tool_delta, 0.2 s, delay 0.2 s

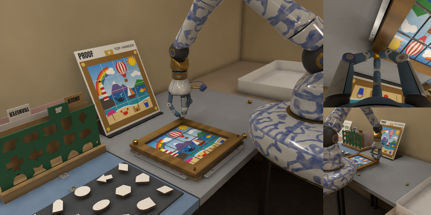R 52 449 1034, 0 100 0, -75 0 -66, 13, tips 0 -17 145, 12 6 145, -12 6 145. Base. Camera 1321, -2 37 93, 100 6 0

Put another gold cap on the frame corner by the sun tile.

R500500504500500500487t500507497i491495496m509495496 B500500500
